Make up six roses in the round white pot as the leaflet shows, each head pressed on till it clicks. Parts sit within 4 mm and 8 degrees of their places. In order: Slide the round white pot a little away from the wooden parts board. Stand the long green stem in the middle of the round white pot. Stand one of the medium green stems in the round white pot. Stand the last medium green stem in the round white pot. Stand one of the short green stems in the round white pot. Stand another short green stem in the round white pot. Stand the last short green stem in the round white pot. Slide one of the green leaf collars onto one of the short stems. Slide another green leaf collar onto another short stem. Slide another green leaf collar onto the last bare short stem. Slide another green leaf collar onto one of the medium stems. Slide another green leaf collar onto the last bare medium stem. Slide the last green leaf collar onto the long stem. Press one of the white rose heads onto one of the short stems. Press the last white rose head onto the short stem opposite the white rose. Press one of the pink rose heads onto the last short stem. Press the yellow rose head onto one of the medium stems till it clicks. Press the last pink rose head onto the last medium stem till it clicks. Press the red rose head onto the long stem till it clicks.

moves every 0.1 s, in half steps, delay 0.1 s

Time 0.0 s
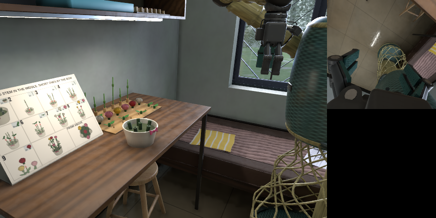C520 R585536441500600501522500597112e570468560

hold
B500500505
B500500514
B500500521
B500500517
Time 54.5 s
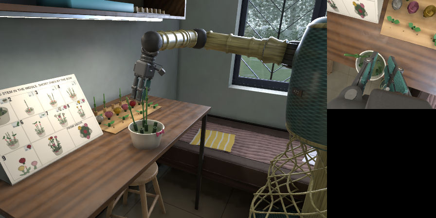C520 R476576497477597494547516587030e549522605

R499480506
R488478514502500500500
R470488526
R447500541504500503500e501508504
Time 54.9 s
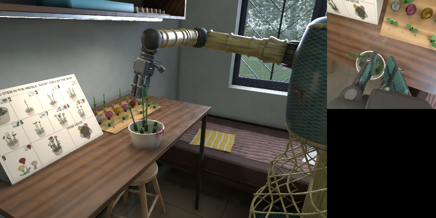C520 R475573499477597495547516587030e550520605

R428510558506500503500e500510502
R419516567508500503500e498504498
R417518568510500503500e495508493
R414520570512500504500e494506489
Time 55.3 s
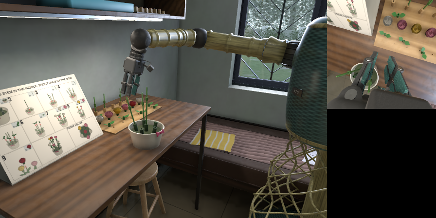C520 R461574510476597498547513587030e550521605

R416522570511500506500e488508484
R414522570513500506500e491506482
R414524570513500506500e486508476
R413522566511500506500e484512471
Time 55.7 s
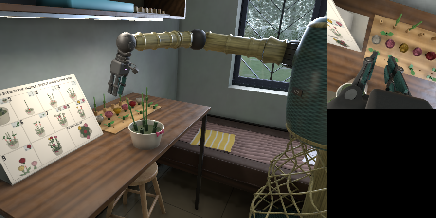C520 R440580528473596507546506588030e547524601

R409520565509500505500e481514465
R411520563509500505500e478516458
R417520554507500505500
R431516542505500505500
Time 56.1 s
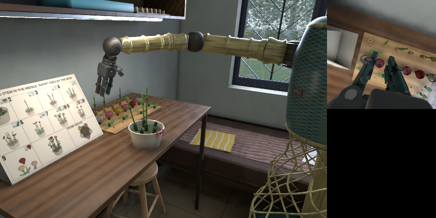C520 R423584540471595513546502589030e543526594

R449510529
R471506516504500503500
R489502506
hold
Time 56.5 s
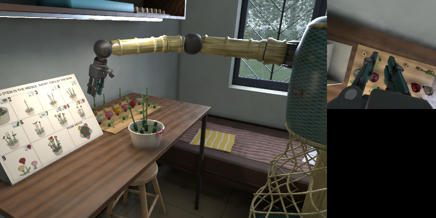C520 R412587547470594515546500589030e540528586

hold
hold
hold
R501498496
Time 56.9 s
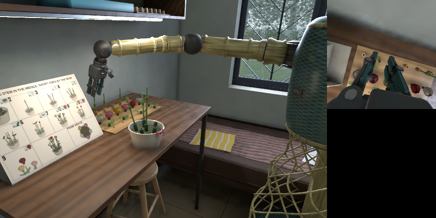C520 R411587548470594516546500589030e540528586

hold
hold
hold
R494514501500500498500
R488528502501500496500
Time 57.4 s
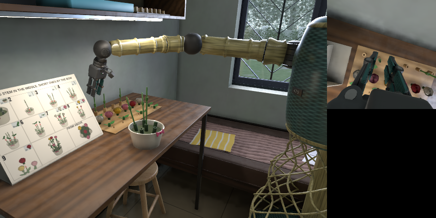C520 R411587547470594516546500589030e540528585

R486538502501500496500
R485538504e493526479
R489532504500500500500e494528485
R493524503
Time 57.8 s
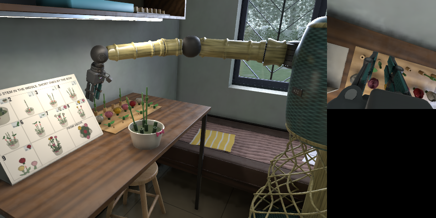C520 R408594548472595516546499589030e538532580

R496512501
hold
hold
hold
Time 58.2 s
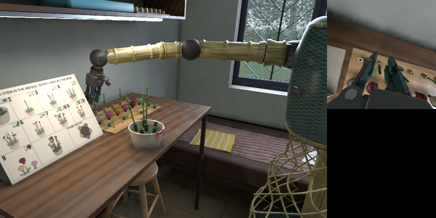C520 R407598549472595516546499589030e537534579

R502498498500500500470
hold
R500498500
R500500500
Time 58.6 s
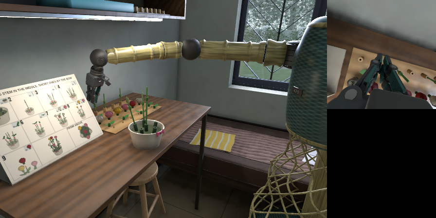C520 R408597549472595516546499589005e537534579

R500496498
R500480498
R500462498
R505450495
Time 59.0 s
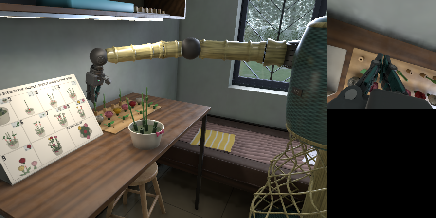C520 R407594549472595516546499589004e537532579

R512450488
R534456473502500498500e510478526
R557462456
R574466442504500499500
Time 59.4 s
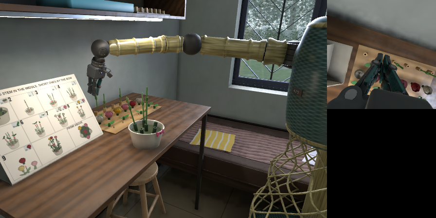C520 R414584543472594517546498589004e540527585

R581468431504500499500
R584468426505500497500e512478524
R584470428505500497500e508482515
R582472430505500497500e505478507
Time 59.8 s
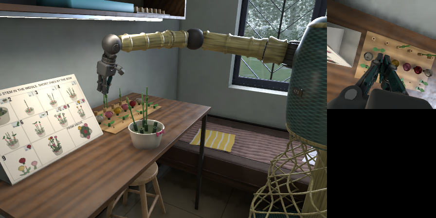C520 R430578530472594520546495589004e542522590

R580470427505500497500e501474496
R581468423507500497500e498474488
R579468421507500495500e495474479
R575466420507500495500e492474471
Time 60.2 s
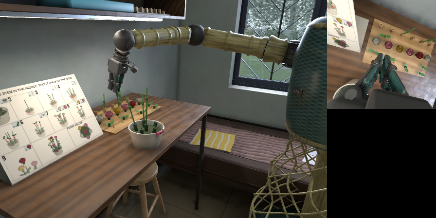C520 R447572514473593524546491589004e543516591

R571462418507502497500e490472462
R567462417507502497500e489472456
R562460412507500497500e486470445
R554458409507500497500
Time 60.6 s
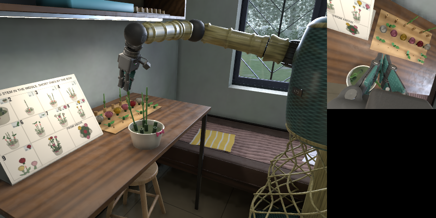C520 R462564497474592528546486588004e541510584

R549460404507500497500e490444422
R535466400506500499500e492440410
R526478399506500499500e495440400
R518508410e494466410
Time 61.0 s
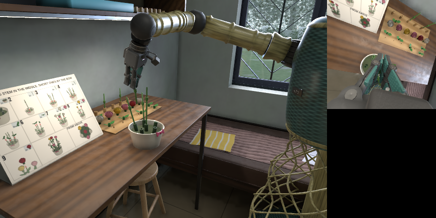C520 R471556474476591533546480587004e539497562

R515536425502500500500e490498430
R515564452502500500500e487526455
R516578472e486536474
R514568490500500498500e491530493
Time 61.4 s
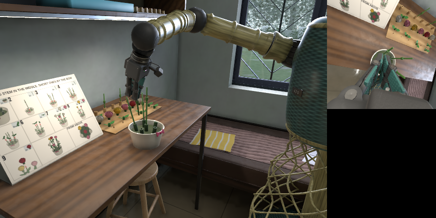C520 R474568462476590535546479586004e537500551

R508544499e494522499
R504520503500500500500
hold
R500500500
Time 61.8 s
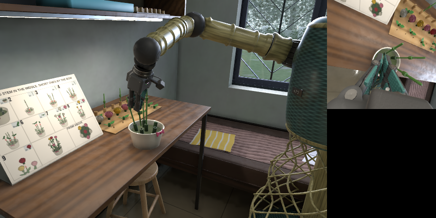C520 R476575462476590536546478586004e536503551

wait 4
R500498500
hold
hold
hold
R502502500
R502506500500498500500
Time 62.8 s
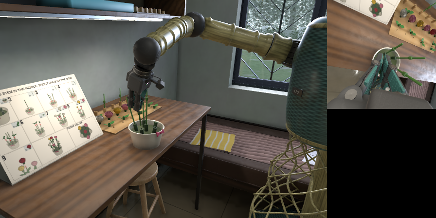C520 R476575462476590535546478586004e536503551

R502510502
R502510502
R502510502
R502510500
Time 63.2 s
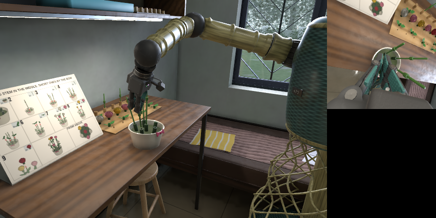C520 R476577463476590535545478587004e536504552

R502512502
R502512502
R502510502
R502510502
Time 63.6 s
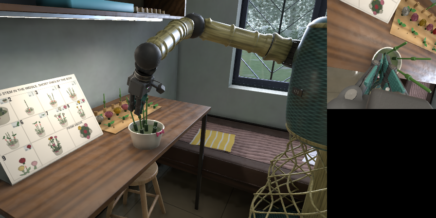C520 R476579463476591535545478587004e536504552

R502512502e499512508
R502512502
R500510502
R500508502
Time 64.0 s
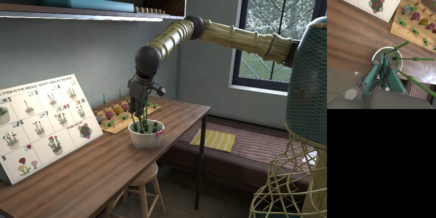C520 R476581464476591535545478587004e535506553

R502510502
R502510502
R500510502
R500510502
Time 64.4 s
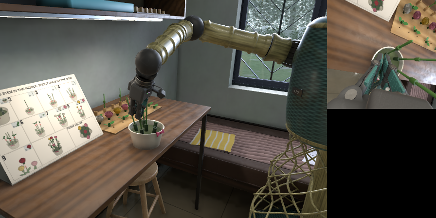C520 R476584464476591535545478587004e535507553

R502508502
hold
hold
R500500500500500500524
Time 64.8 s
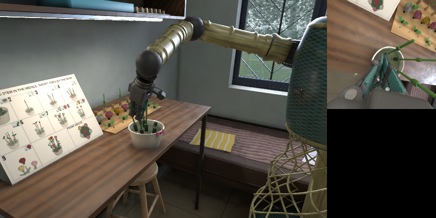C520 R476585465476591535545478587004e535507553

hold
hold
hold
hold
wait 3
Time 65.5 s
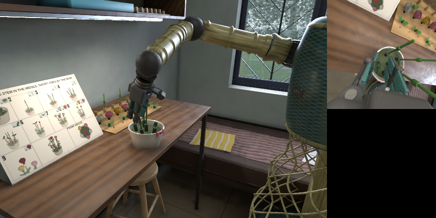C520 R476585465476591535545478587030e535507553

R498488498
R497468493e502490498
R487444492498500500500e505480497
R474426496e507470495
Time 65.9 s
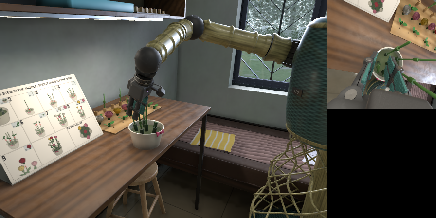C520 R475579464476591535545479587030e535505553

R456420508498500502500e508468499
R438426525496500501500e507478509
R428446550496500501500e507486523
R429468570496500501500e506496537
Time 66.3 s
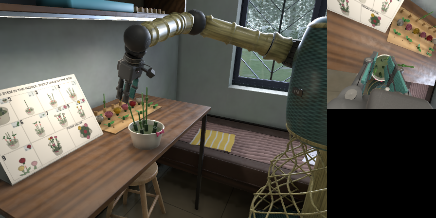C520 R463563469476592532545481587030e537500554

R434486585495500503500e506506554
R447502593495500503500e508510566
R461516599493500503500e511514576
R468526600493500503500e516516581
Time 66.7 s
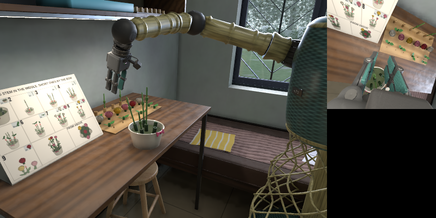C520 R452562486475592529545485588030e538501564

R474530603493500503500e518520584
R478532602493500503500e520520582
R480534604493500503500e522526582
R478534602493500503500e523524574
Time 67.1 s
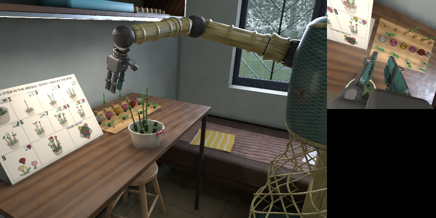C520 R446570511472593524546491588030e543507586

R475534599494500501500e524526568
R473534597494500501500e521528560
R467534598495500503500e520528554
R461532597495500503500e518524543
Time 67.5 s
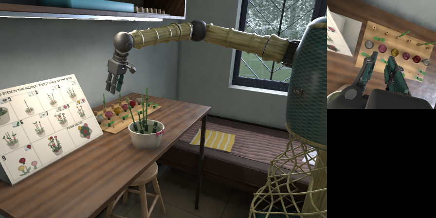C520 R439578533471594520546495589030e548512599

R455530594496500501500e513524532
R448528591496500501500e505526519
R443524582496500501500e499524506
R444520574e496524497
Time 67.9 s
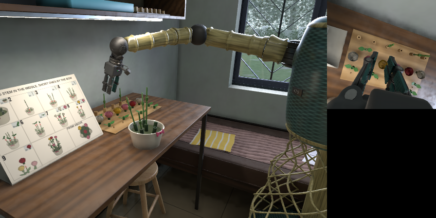C520 R428584553471594517546499589030e549518603

R451514557497500504500e493518493
R462508539e490514488
R477504519
R491500505
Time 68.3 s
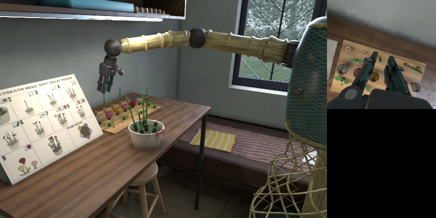C520 R420587563470594515546500589030e548521602

hold
hold
R500498498
R498508500
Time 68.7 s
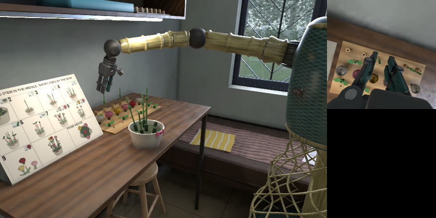C520 R420587563469594516546500589030e548521601

R494520499
R492532501502500502500
R489536504
R491534505
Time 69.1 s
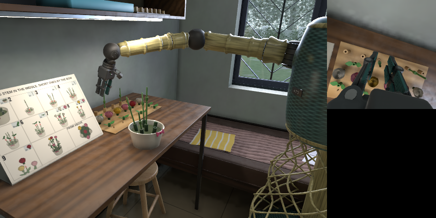C520 R418592563469594516546500589030e547523600

R491528503e495520493
R494518501e497516495
R498508502e496508497
hold
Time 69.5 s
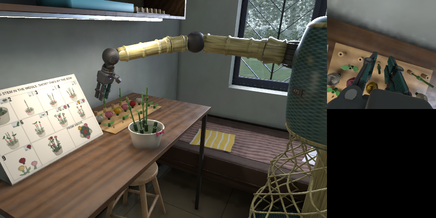C520 R416597564469594516546500589030e546526598

hold
R500498498
hold
hold
R501498496
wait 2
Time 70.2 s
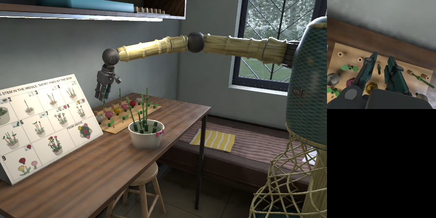C520 R416597564468593516546500589030e546527598

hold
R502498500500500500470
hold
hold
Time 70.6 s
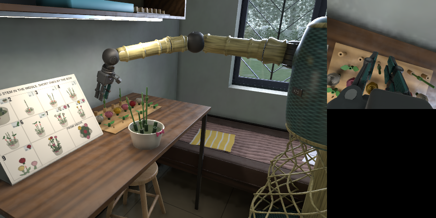C520 R416597564468594516546500589016e546526598

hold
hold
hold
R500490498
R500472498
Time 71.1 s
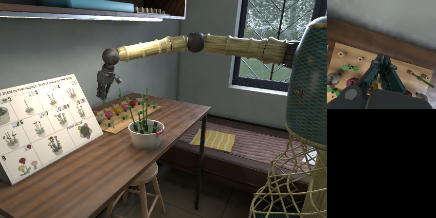C520 R416597564468594516546500589004e546526598

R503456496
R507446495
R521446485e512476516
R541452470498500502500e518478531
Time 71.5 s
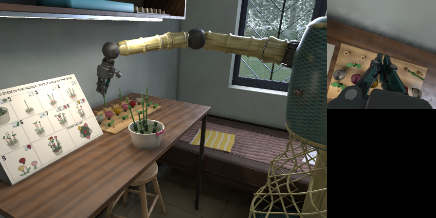C520 R418587563468593516546500589006e547521600

R559460456e526476540
R573468446498500502500e528474541
R582474440498502502500e530476541
R584478438498500502500e525480534
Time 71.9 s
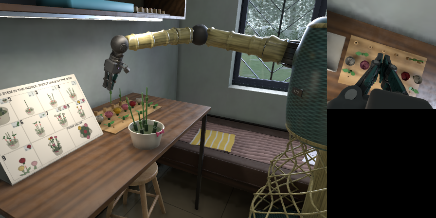C520 R430580554466593515546503589004e551517607

R584480438496500501500e523486532
R585482436495500503500
R585484436495500503500
R585486434495500503500e517486519
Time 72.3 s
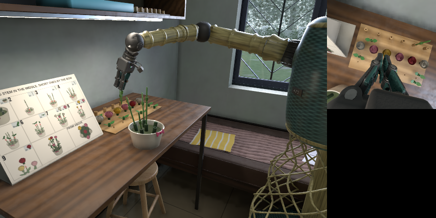C520 R448576540463592513546506589004e557513614

R585486434495500503500e514492516
R583486434495500505500e510492512
R583488434495500505500e507492507
R583490434495500505500e504494503
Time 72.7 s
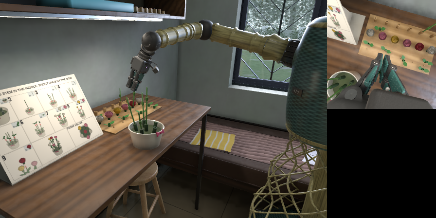C520 R466573526459591510545511589004e560510618

R583488432495500503500
R581488431495500503500
R576490427495500503500e489486480
R571494422495500503500e482492473
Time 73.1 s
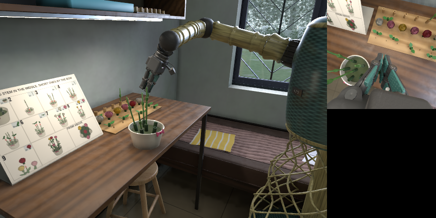C520 R484570512455589507545516588004e560507617

R561504418495500503500e474494460
R542514421497500504500e467500450
R526520433498500502500
R515520452
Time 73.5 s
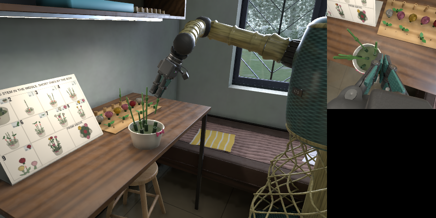C520 R495572493453588505544519588004e553506606

R508514475498500502500
R503506490
hold
hold
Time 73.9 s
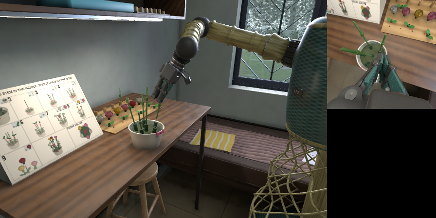C520 R496574490452588504544520587004e552507604

R500502498
R500506498498500498500
R498508498
R498510498
R498510498
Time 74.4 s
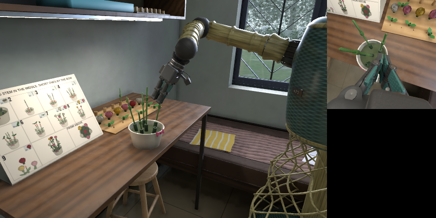C520 R496576490453588503544521587004e551507604

R498510498
R498510498
R498510498
R498508498
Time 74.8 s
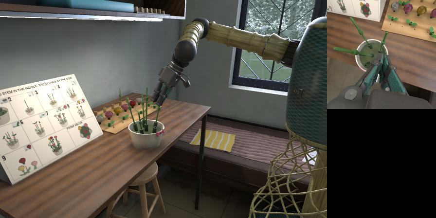C520 R496578489453588503544521587004e551508603

R498508498
R498510498
R498510498e497516504
R498510498e497516504
